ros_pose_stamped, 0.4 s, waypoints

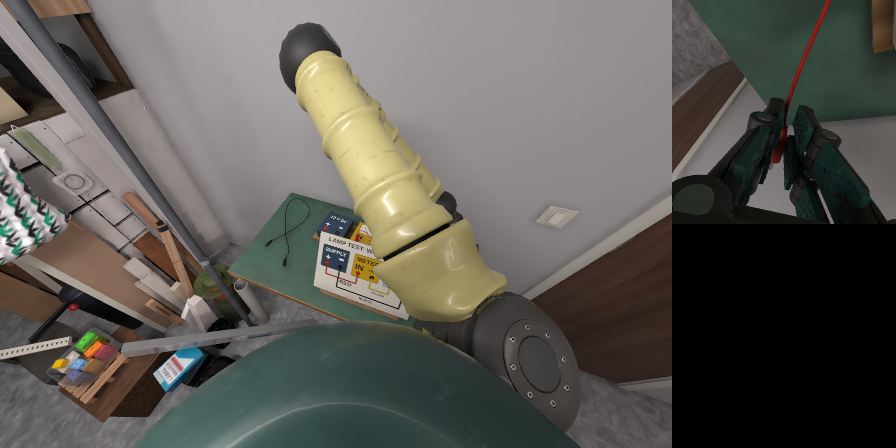R 290 -668 170, -20 -50 -84, 98 -16 -14, 12. Base. Head -34 49. Camera 115 -45 815, 55 -36 -75, -55 -83 0
pose: {position: {x: 0.2904, y: -0.6676, z: 0.1701}, orientation: {x: 0.717, y: 0.637, z: -0.254, w: 0.126}}
gripper: {position: 0.0118}
base: {forward: 0.0000, left: 0.0000, turn_left: 0.000}
head: {pan: -0.586, tilt: 0.850}

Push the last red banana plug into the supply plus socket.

pose: {position: {x: 0.3393, y: -0.6361, z: 0.2449}, orientation: {x: 0.563, y: 0.722, z: -0.399, w: 0.055}}
gripper: {position: 0.0004}
base: {forward: 0.0001, left: 0.0000, turn_left: 0.000}
head: {pan: -0.584, tilt: 0.850}
